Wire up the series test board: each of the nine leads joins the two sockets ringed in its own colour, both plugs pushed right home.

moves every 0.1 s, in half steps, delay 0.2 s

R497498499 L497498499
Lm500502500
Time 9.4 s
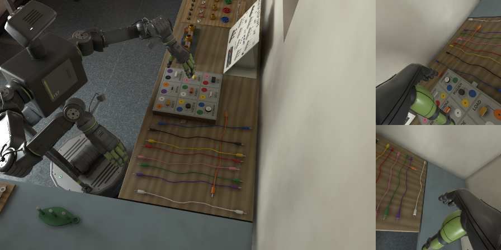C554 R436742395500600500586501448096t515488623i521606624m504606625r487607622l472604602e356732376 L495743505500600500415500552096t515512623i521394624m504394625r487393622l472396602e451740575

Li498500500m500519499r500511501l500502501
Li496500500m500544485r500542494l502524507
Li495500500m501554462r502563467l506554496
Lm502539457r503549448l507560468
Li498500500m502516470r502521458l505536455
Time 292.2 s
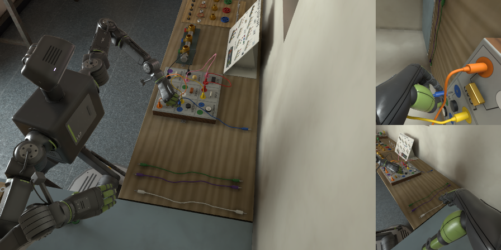C554 R431716342483587547594500535096t515488623i521606624m504606625r487607622l472604602e367730300 L494788493572569498500503600002t515465625i516441626m507455564r490458557l478458551e405731561

L500506500496500498500
L502512499492500495500
L501512502
L501510502499500498500
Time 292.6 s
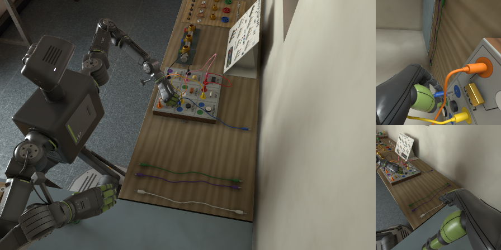C554 R431716342483587547594500535096t515488623i521606624m504606625r487607622l472604602e367730300 L494789493572569497500504600002t515465625i516442626m507455564r490458557l478458551e405732561

hold
hold
L500498500
hold
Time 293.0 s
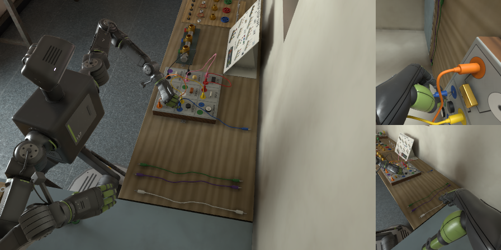C554 R431716342483587547594500535096t515488623i521606624m504606625r487607622l472604602e367730300 L495791493574567496500506600002t515465625i516442626m507455564r490458557l478458551e405733561

hold
L500502500499500498500
L497504499500500496500
L497502499500500496500t500493498i501507498m500501501r500500501l501501501
L500502500
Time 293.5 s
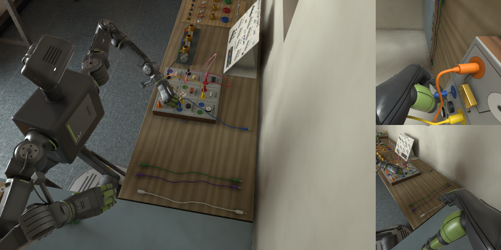C554 R431716342483587547594500535096t515488623i521606624m504606625r487607622l472604602e367730300 L495791493574567496500507600002t515465625i516442626m507455564r490458557l478458551e405733561

L502502499m500500501
L502504499m500500501l500500501
L501504502
L499502503r499500501
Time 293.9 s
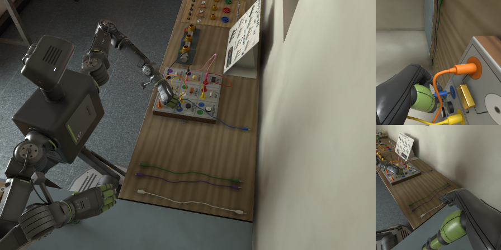C554 R431716342483587547594500535096t515488623i521606624m504606625r487607622l472604602e367730300 L495792493575566495500507600002t515465625i516442626m507456565r490458558l479459553e405733561

L498502501m500500501
L497504499
hold
L501502497
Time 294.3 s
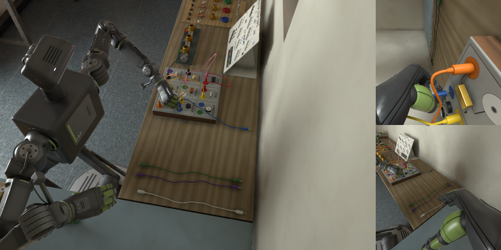C554 R431716342483587547594500535096t515488623i521606624m504606625r487607622l472604602e367730300 L494792493575565495500507600002t514465625i516441626m507456566r490458559l478459553e404734561

L502502499t502492497i502509497
Lt502491497i502510497m500500499r500500499l500500499
Lt502489497i502511496m500499498r500499498l500499498
L501500502t502488497i501512496
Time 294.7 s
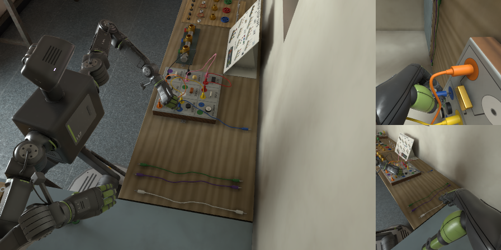C554 R431716342483587547594500535096t515488623i521606624m504606625r487607622l472604602e367730300 L494793492576565495500507600001t514465624i516442626m507456566r490458559l478459553e405733561

Lt502487496i502514495m500499498r500499498
hold
Lt502491497i502510497
L501502502504498500500t502489497i502512496
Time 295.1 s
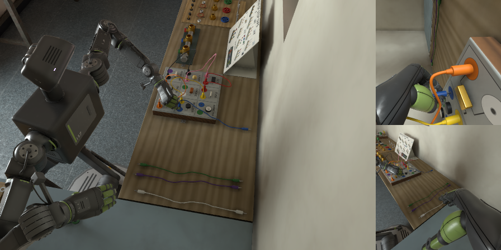C554 R431716342483587547594500535096t515488623i521606624m504606625r487607622l472604602e367730300 L494793493575565495500507600002t514465624i516442626m507455564r490457556l478458551e405734561

L502504499513500501500t502487496i502514495e524476501
L501506497514502500500
L501506502
L503506505
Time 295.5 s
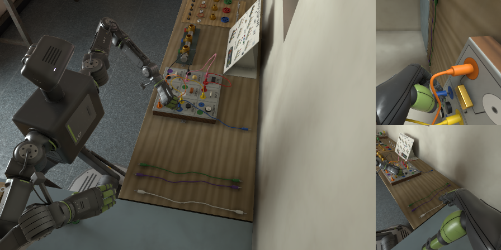C554 R431716342483587547594500535096t515488623i521606624m504606625r487607622l472604602e367730300 L494793492575566499500501600001t514464624i516442626m507455563r490457556l478458551e407731561

hold
hold
hold
L502506503t503486495i502516494
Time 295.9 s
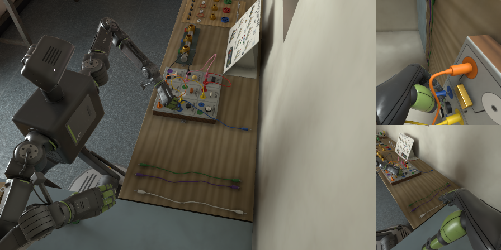C554 R431716342483587547594500535096t515488623i521606624m504606625r487607622l472604602e367730300 L494793493576565500500499600001t513464624i516442626m507455563r490457556l478458551e408731561

L502508503
L500508504
L502508506
L503508505
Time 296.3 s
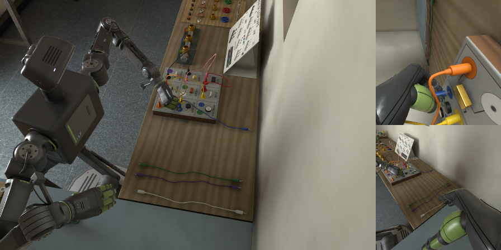C554 R431716342483587547594500535096t515488623i521606624m504606625r487607622l472604602e367730300 L494794493576565500500499600001t513464624i516442626m507455563r490457556l478458551e408731561

hold
hold
hold
L504496502501498516500t502487496i503514495
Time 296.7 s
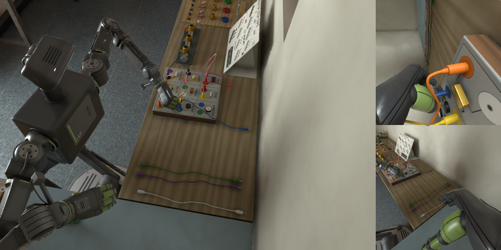C554 R431716342483587547594500535096t515488623i521606624m504606625r487607622l472604602e367730300 L494794493576565500500499600001t514464624i516442626m507455563r490457556l478458551e408731561

L508488502500498533500t501494498i501507497m499500502r500502504l500501501
L512484500498500539500t500502500i500499499m499501506r501504506l501501504
L511480498500500538500t499505500i499496499m500501506r500501505l501502505
L510476496500500538500t499505500i499496500m500501504r500500503
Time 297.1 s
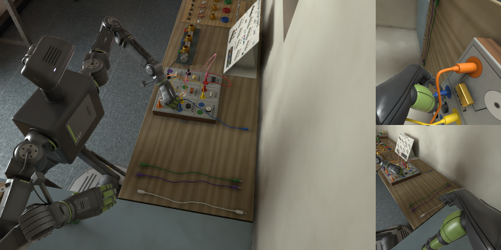C554 R431716342483587547594500535096t515488623i521606624m504606625r487607622l472604602e367730300 L495794493564577500500500600002t516464624i516441626m506455565r490459558l478459552e411729561

L508476497500500538500t499504500m500500502r500500502
L508480497500500538500t500501500m500500502r500500502l500500502
L508484497499498536500i500500501m500500502r500500502
L506490498499498522500i500501500m500500502r500500502l500500502
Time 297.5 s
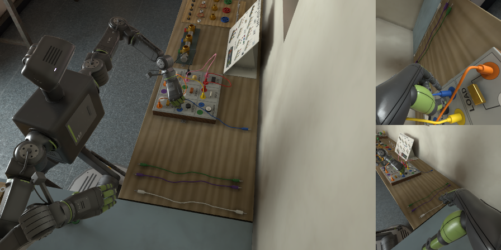C554 R431716342483587547594500535096t515488623i521606624m504606625r487607622l472604602e367730300 L496790493540592500500500600008t515470624i515437625m506456570r490460563l479460556e420729560

L502496499500500507500i500501500m500500502r500500502
hold
Lm500500502l501500501
hold
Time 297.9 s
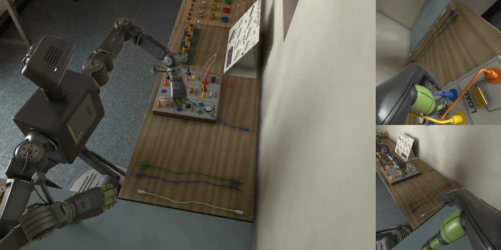C554 R432716342483587547594500535096t515488623i521606624m504606625r487607622l472604602e367730300 L496788492526596499500501600008t515469624i515437626m507456573r490460566l478460559e427728559

hold
hold
L500500500
hold
hold
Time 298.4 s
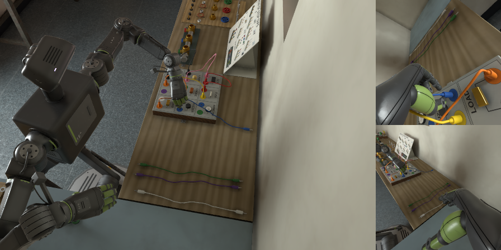C554 R432716342483587547594500535096t515488623i521606624m504606625r487607622l472604602e367730300 L496788492527596499500501600008t515469624i515437626m507456574r490460566l479461559e427728559

hold
L501498502500500504500t500496500i501506500
L502496503500500507500
Lt500496500i501506500
Lt500496500
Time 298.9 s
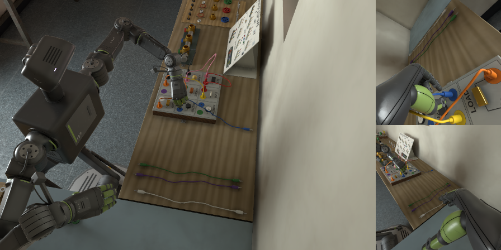C554 R432716342483587547594500535096t515488623i521606624m504606625r487607622l472604602e367730300 L496788493524597499500501600004t515467624i516440626m507456574r490460566l479461559e428728559

Lt500498500
L496502500t501496499i501507498m500501499r500500499
L496508500t500493498i501510497m500501497r500500497l500500498
L497514502i501510497
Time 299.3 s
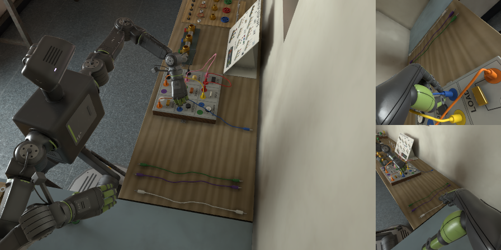C554 R432716342483587547594500535096t515488623i521606624m504606625r487607622l472604602e367730300 L497788493524597499500501600000t515464624i516444626m507456574r490460566l479461559e428728559

L497518502t501494498i501508497m500500497r500500497l500500497
L498524504m500500497r500500497
L498528504m500500497l500500498
L499530506i501507498m500500497r500499498l500499498
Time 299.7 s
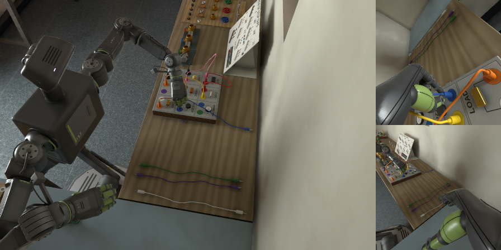C554 R431716342483586547594500535096t515488623i521606624m504606625r487607622l472604602e367730300 L496790492524597499500502600000t514464624i516447625m507457570r490460562l479460556e428728559

L499526506m500499498
L500528507
hold
Lm500500501
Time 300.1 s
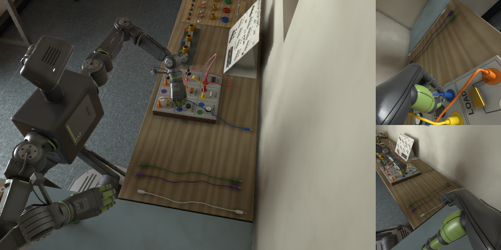C554 R431716342483587547594499535096t515488623i521606624m504606625r487607622l472604602e367730300 L496791492525597498500502600000t514464624i516447625m507456567r490459560l479459554e428728559

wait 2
L500518507t502494499i501505498m500500501r500500501l500501501
L498506508t502500500i500498500m500501503r500500502l500501502
L500498507t501507500i499490500m500501505r500502503l501502503
L498488504t501509501i499488500m500500505r500502503l501501503
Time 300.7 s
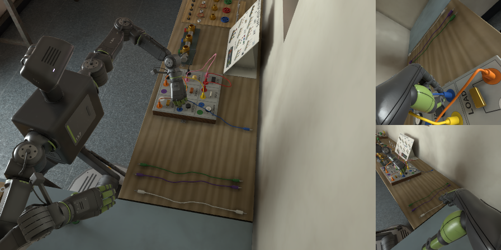C554 R431716342483587547594500535096t515488623i521606624m504606625r487607622l472604602e367730300 L496791492524597498500502600000t514464624i516446625m507456568r490459561l478460555e428728559

L489474502t500508501i499488500m500500502r500501503
L481464500501498502500i499494500m500500501l500500502
L486456497500486504500
L494450494499472510500i500501500r500499501
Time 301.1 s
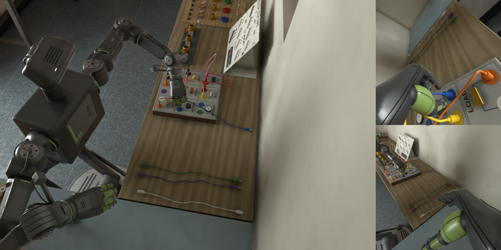C554 R432716342483587547594500535096t515488623i521606624m504606625r487607622l472604602e367730300 L495787493523597499500501600013t515472625i515433625m507457573r491461565l479461558e427728559

L500450496499466513500
L507452496499464513500
L511452495498466511500
L517454494496466512500
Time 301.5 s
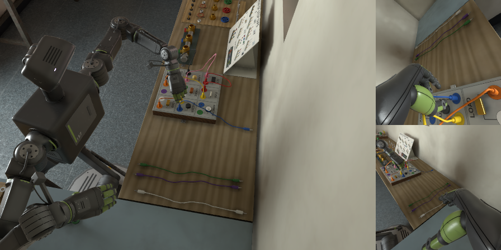C554 R432716342483587547594500535096t515488623i521606624m504606625r487607622l472604602e367730300 L493777493516599503479501598013t515473625i515433625m507457574r491460566l479461559e424728560

L526460493496464512500
L532468491495464510500
L540476489493466511500
L545484488493466511500
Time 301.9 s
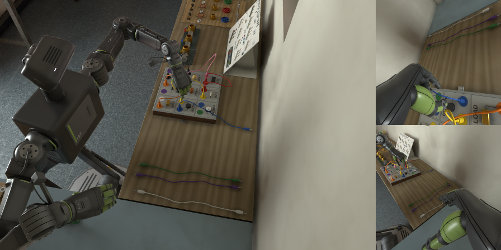C554 R431716342483587547594500535096t515488623i521606624m504606625r487607622l472604602e367730300 L498768491506600502454501589013t515473625i515433625m507457574r491460566l479461559e427727559

L545492488494466509500
L546496487493464507500
L546498487491464508500
L545500488491466508500
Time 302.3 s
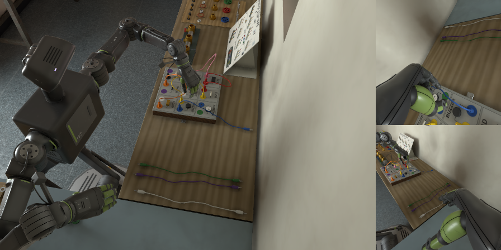C554 R432716342483587547594500535096t515488623i521606624m504606625r487607622l472604602e367730300 L507765489498600498432501573013t515473625i515433625m507457574r491460566l479461559e435726556

L545502488490466506500
L544506487490464506500
L543508489492466505500
L543508489490466504500
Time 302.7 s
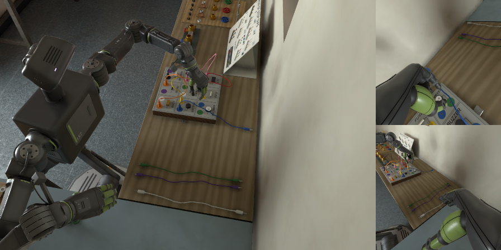C554 R432716342483587547594500535096t515488623i521606624m504606625r487607622l472604602e367730300 L518765486494599488415501553013t515473625i515433625m507457574r491460566l479461559e442726553

L542508488488464503500e524494485
Re502500499 L540508489488464503500e523494483
L541508490489466502500e523496483
L541510490489466502500
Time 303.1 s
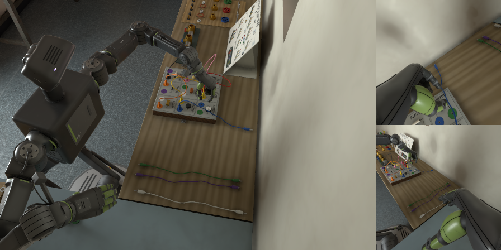C554 R432716342483586547594500535096t515488623i521606624m504606625r487607622l472604602e367729300 L528767483494597478404500528013t515473625i515433625m507457574r491460566l479461559e448726550

L540510489487464501500
L540514489488464500500
L540514489487466499500
L537514488487466499500
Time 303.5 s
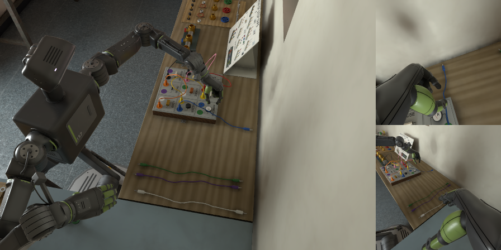C554 R432716342483587547594500535096t515488623i521606624m504606625r487607622l472604602e367730300 L537770480499595469400500502013t515473625i515433625m507457574r491460566l479461559e454726546

L537516491489464498500
L537516491488464496500
L537518488488464496500
L536520486488464496500
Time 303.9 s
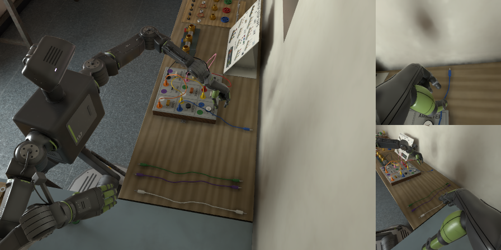C554 R432716342483587547594500535096t515488623i521606624m504606625r487607622l472604602e367730300 L547774478510592462403500476013t515473625i515433625m507457574r491460566l479461559e460727542

L535522488490464495500
L534522490489466493500
L531524490489466493500e528510466
L531526490490464492500
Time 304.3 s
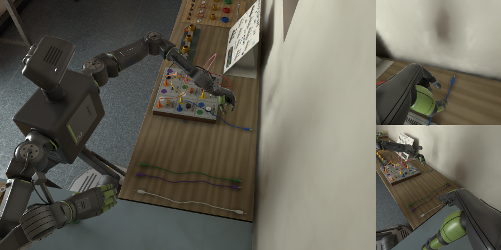C554 R432716342483587547594500535096t515488623i521606624m504606625r487607622l472604602e367730300 L557780475525587458414500448013t515473625i515433625m507457574r491460566l479461559e467731534

L530526488492464491500
L527530490490464492500
L527532490491466489500
L525534491491466489500
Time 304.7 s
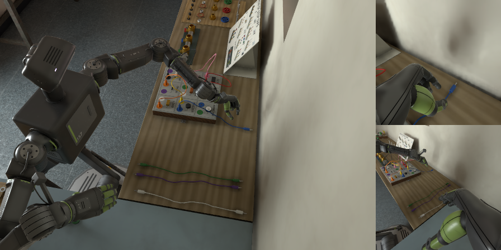C554 R432716342483587547594500535096t515488623i521606624m504606625r487607622l472604602e367730300 L564785473540583460429500429013t515473625i515433625m507457574r491460566l479461559e472733528

L522536491494464490500
L521538489494464490500
L520540490494466490500
L516538492495466489500e518528434
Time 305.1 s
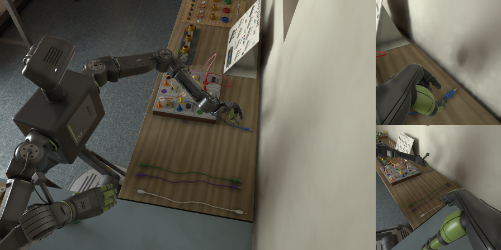C554 R432716342483587547594500535096t515488623i521606624m504606625r487607622l472604602e367730300 L570793471555577468450500413013t515473625i515433625m507457574r491460566l479461559e477740517

L510532494496472490500
L507524496497480492500
L503512501500488496500
hold
